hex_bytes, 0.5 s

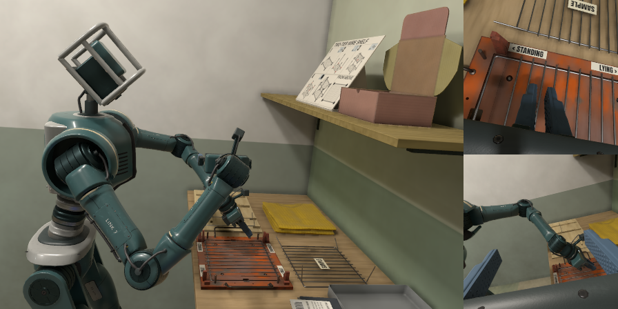R -7 249 1075, -14 9 99, 99 0 14, 110. L 115 600 1386, 65 76 9, 13 0 -99, 12. Base. Camera 691, 2 21 98, 100 -9 0

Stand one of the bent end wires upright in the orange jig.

8008008008008008000008232547F07FE81D802E41800800800
